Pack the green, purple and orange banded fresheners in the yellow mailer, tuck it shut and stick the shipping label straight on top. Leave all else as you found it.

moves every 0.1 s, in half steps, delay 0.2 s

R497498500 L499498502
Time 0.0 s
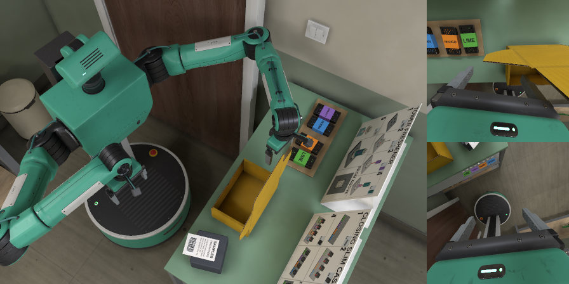C560 R420825388500600500432500427110e346784333 L546844432500600501432501427110e527801522

hold
L499498504 B500499500
L499498507 B501497500
L501498508 B502496500
R497500500 L501498508 B502495500
L502498513 B502494500
L502498515 B503493500
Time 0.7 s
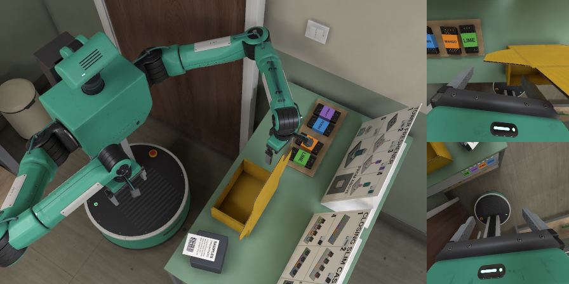C560 R419825386500600500432500427110e346785332 L546844432500600501432501427110e526801522

L504496517 B504492500
L505498518 B504490500
L507498522 B504489500
L506496524 B505489500
L506496527 B505488500
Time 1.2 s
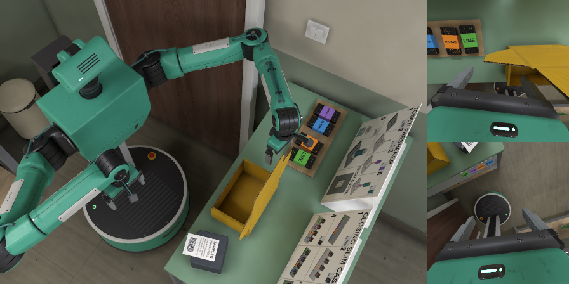C560 R418825382500600500432500427110e344785328 L546844432500600501432501427110e525802522

L509498526 B505487500
L509498526 B505486500
L508498528 B506485500
L508498531 B506485500
L509498532 B506485500
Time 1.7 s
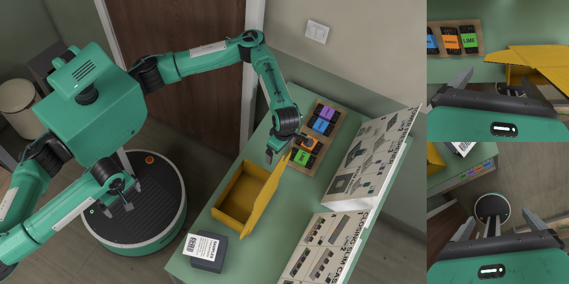C560 R415825376500600500432500427110e342785321 L546844432500600501432501427110e522803521

L511498533 B506484500
L511498533e496500520 B507484500
L509496532e494498522 B507484500
L511496530 B507483500
L511498533 B506483500
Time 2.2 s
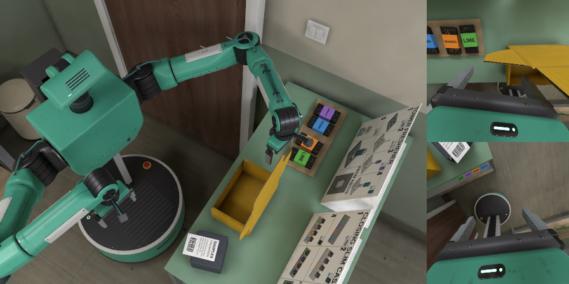C560 R412825367500600500432500427110e338785313 L546844432500600501432501427110e518804520

L509498532 B506484500
L511498533 B506484500
L511498533 B507484500
L511498530 B507485500
L508498528 B506485500
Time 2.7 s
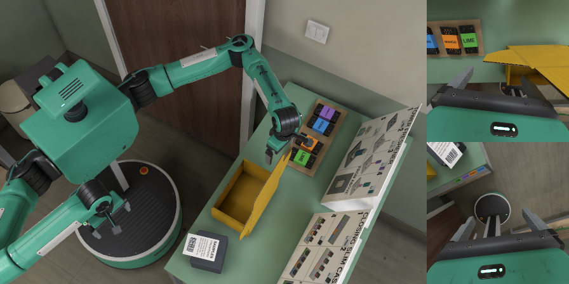C560 R409825359500600500432500427110e335785305 L546844432500600501432500427110e513805517

L508498528 B505486500
L506496529 B505486500
L507496525 B505487500
L509498524 B505488500
L507498519 B505489500
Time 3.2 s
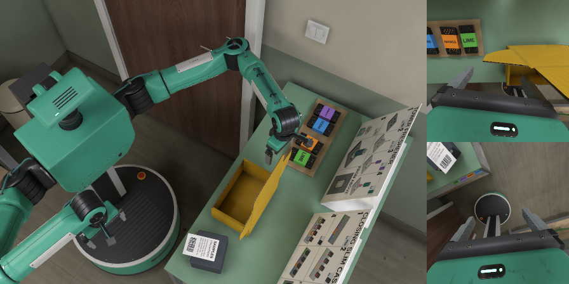C560 R406825351500600500432500427110e332785297 L545844432500600501432500427110e508807515

L506498521 B504490500
L504498520 B504491500
L503496518 B503492500
L502496513 B503493500
L502498510 B502494500
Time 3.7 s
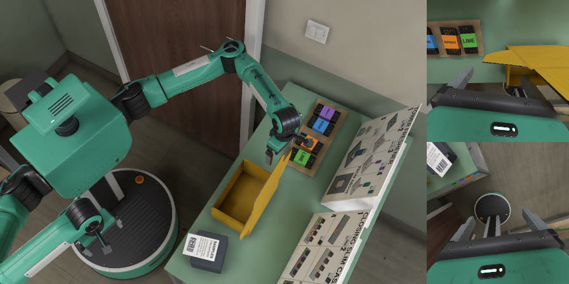C560 R404825346500600500432500427110e330785291 L546844432500600501432500427110e505808513

L501498508 B502496500
L501498508 B501497500
hold
hold
hold
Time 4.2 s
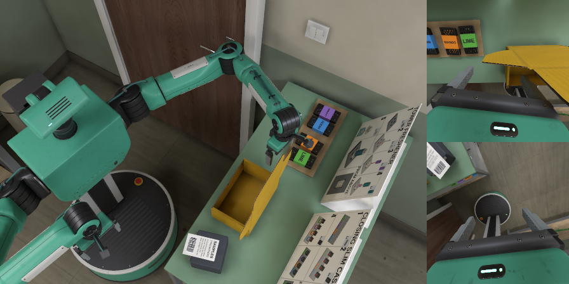C560 R403825343500600500432500427110e329785288 L546844432500600501432500427110e503809512

L497498500
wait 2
L503480508498498499494
L508460518498498499487
L518432531498496496500
L527418542497494495494
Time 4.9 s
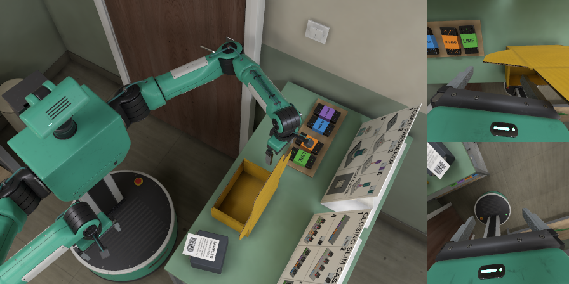C560 R403825343500600500432500427110e329785288 L546843432500600501432500426105e503809512

L537434546495492493500
L546472548495492493494
L557518547495490493500
L563556547495490493500e493516520
L558582537497492495500
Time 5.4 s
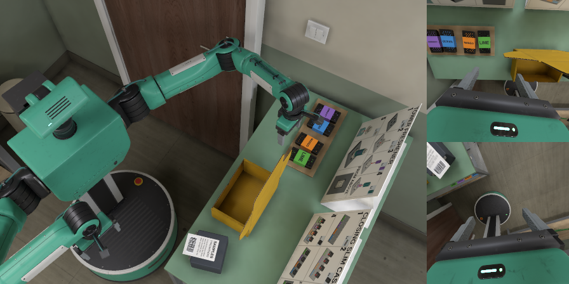C560 R403825343500600500432500427110e329785288 L554828443504600497436500423085e501807515

L549590526495492493495
L533600510495492493500
L521608500495492493500
L515612495495492493500
L515602495495492493500e500520503
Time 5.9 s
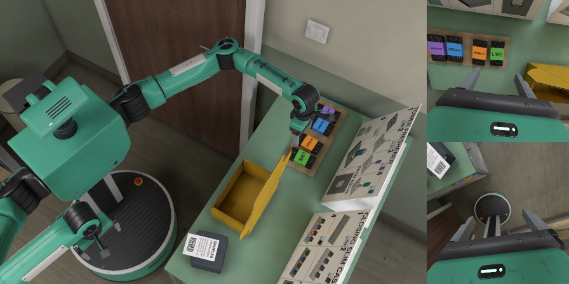C560 R403825344500600500432500427110e329785288 L569849451509599494443500418080e500813520

L512580495497494495500e501514498
L507554495497496495497e503510497
L501528498497498497497e501508498
Le501498496
L497498500500500500500
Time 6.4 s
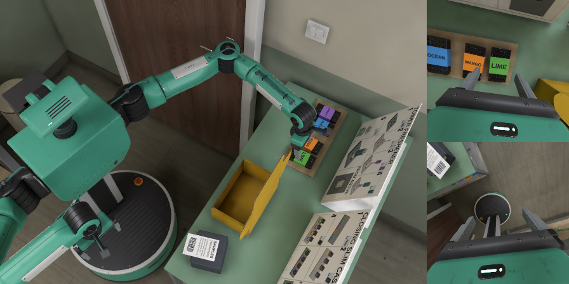C560 R403825344500600500432500427110e329784288 L573873450514599491448500415077e499818521

hold
hold
hold
L497496500
hold
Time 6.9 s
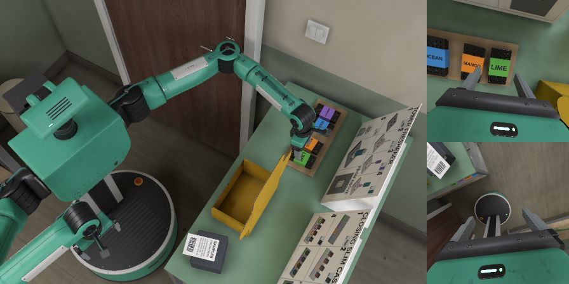C560 R403825344500600500432500427110e329785289 L573874450515599491448500415077e499818521

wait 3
L496496499
L494494500
L494494500
hold
hold
L497514497500498500500
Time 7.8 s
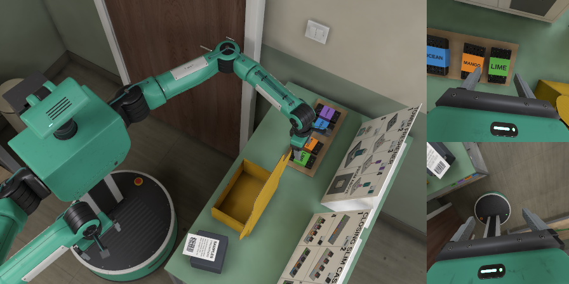C560 R403825344500600500432500427110e329785289 L573874450515599491448500415077e499818521

L498532493500496500500
L499552492500494500500
L502560491
L502550494
L503530497
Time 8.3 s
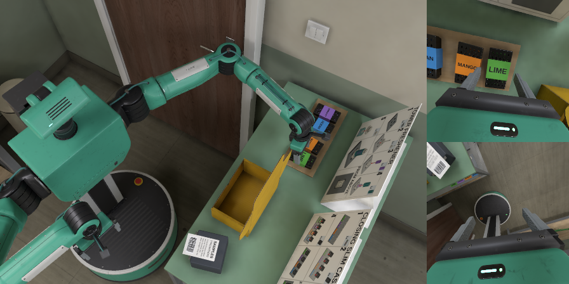C560 R403825343500600500432500427110e329785289 L573882448515599491451500413077e500819520

L499530502499500502471
hold
hold
hold
hold
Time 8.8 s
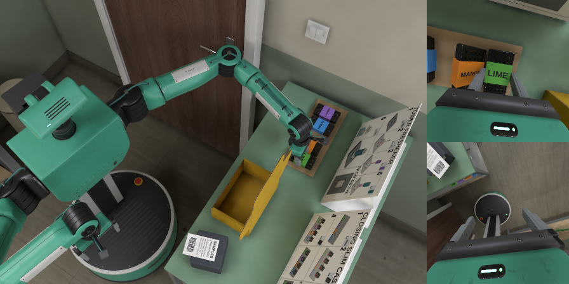C560 R402825343500600500432500427110e329785288 L573886447516598493451502413056e501821518

hold
L500516503499500502490
hold
hold
hold
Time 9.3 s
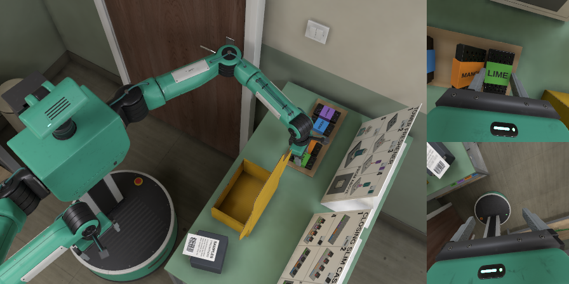C560 R402825343500600500432500427110e329785288 L573886447516598492451501413056e501821518

hold
L489494509
L476472516
L444456528
L412450540
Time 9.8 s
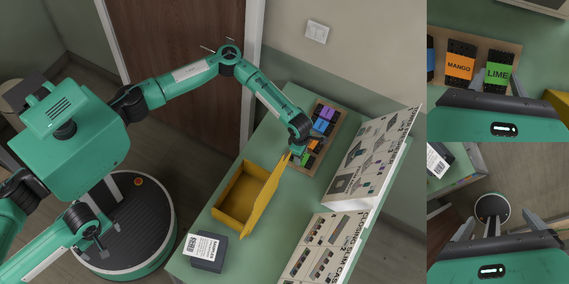C560 R403825343500600500432500427110e329785289 L572885448516598492451500413056e500821519

L395454547
L394456546
L397462533500502503500
L402466512
L403470477
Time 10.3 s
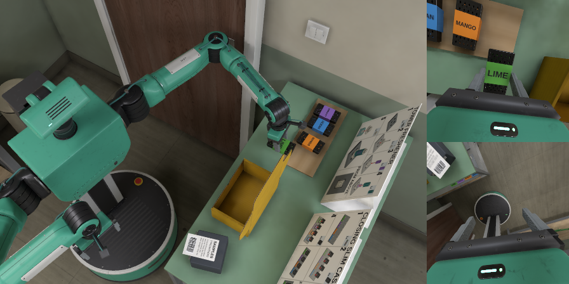C560 R403825344500600500432500427110e329785289 L550874458516598491451500413056e488822537

L407474443502502501500
L408474423e528484471
L411474420e534482461
L411474422e537482455
L414478422499502502500e540482448
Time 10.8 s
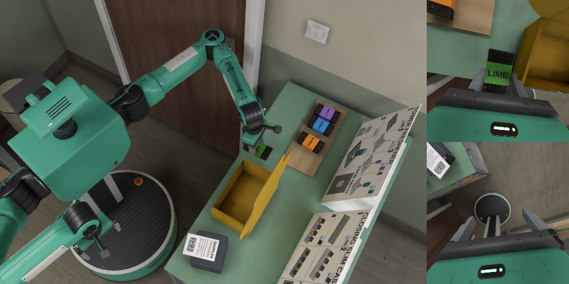C560 R403825343500600500432500427110e329785288 L527868448516598492450501414056e486822540

L432484414
L457492404
L481500394
L499506385500502500500
L508510385500502500500e549480383
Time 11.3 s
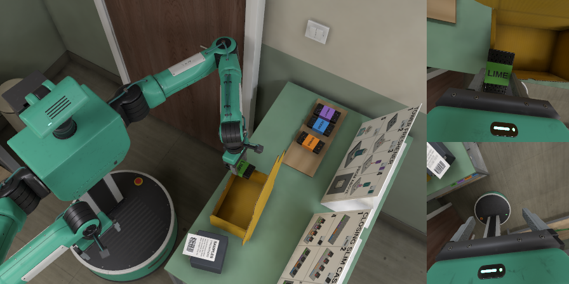C560 R403825344500600500432500427110e329785288 L511864425515598491449500414056e497817525

L507510389e539482385
L506506402e529488400
L505504425
L503502457
hold
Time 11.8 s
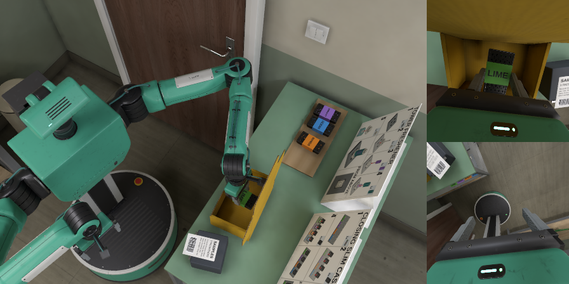C560 R403825343500600500432500427110e329785288 L513867397515599492448500414056e509812496

hold
hold
hold
hold
hold
L499498502
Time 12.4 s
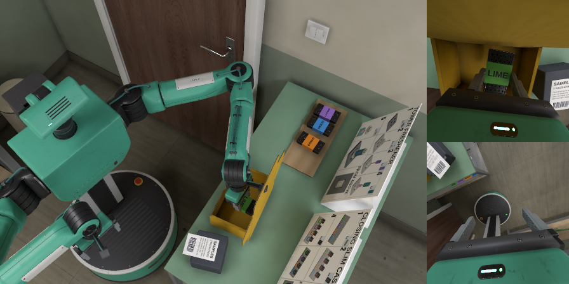C560 R403825343500600500432500427110e329785288 L513867393515598491448500414056e510812491

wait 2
L498500493500494500500
L495506485500488500500
L493530481500486500500
L492558482500488500500
L495584490500492500500
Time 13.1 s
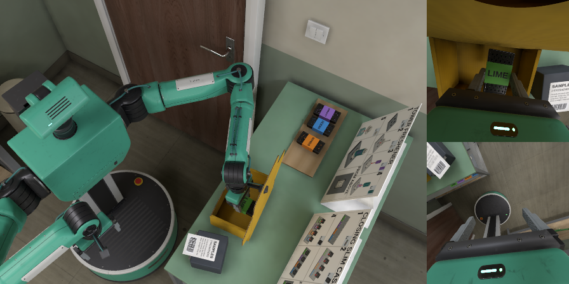C560 R403825343500600500432500427110e329785288 L513868392515598492452500412056e510812489

L497590497e503530487
L497574503
L497544503
L496524502
L496526502499500502513
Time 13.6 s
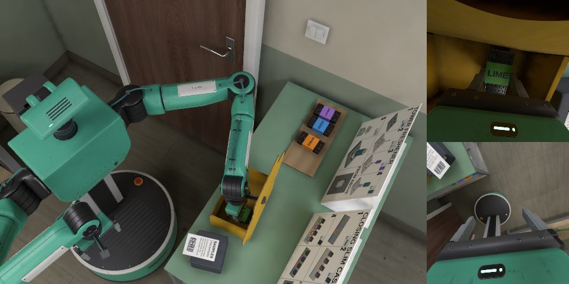C560 R403825343500600500432500427110e329785289 L513887389516598493457500410056e511819485

L496526502500500503500
L500518500
hold
hold
hold
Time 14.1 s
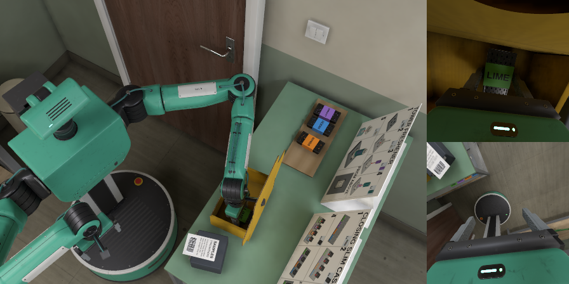C560 R403825343500600500432500427110e329785289 L512891389516599493457500410069e511821484

hold
L499476504
L502452510
L512428526
L523418549500502500503
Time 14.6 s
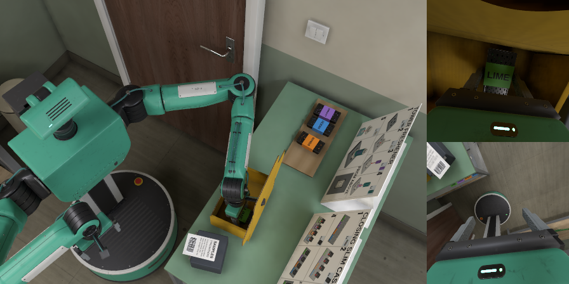C560 R403825343500600500432500427110e329785289 L512890390515599493457500410069e511820485

L532418567
L536422577500502500500e480476575
L539424580
L539422580501502498500
L539424580501502498500
